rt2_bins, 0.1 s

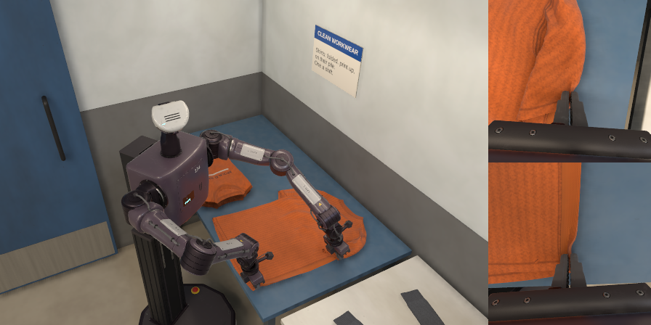R 414 2 816, 11 18 -98, 86 -52 0, 3. L 656 314 821, 18 26 -95, 88 -47 4, 2. Base. Camera 942 -976 2237, -41 70 -58, 87 50 -1

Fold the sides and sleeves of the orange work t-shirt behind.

0 128 128 128 128 128 128 242 130 128 132 128 121 133 255 128 128 128
